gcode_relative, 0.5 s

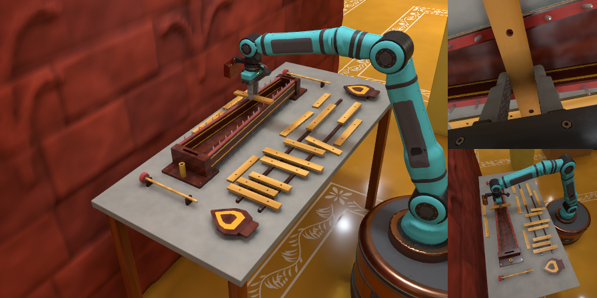R 745 -372 891, 0 0 -100, 50 87 0, 29. Base. Camera 644 1367 1800, 11 -82 -56, -99 -10 -5

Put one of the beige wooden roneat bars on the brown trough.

G91 G1 X1.7 Y-0.1 Z-11.3 A0.0 B0.0 C0.0 S0.2
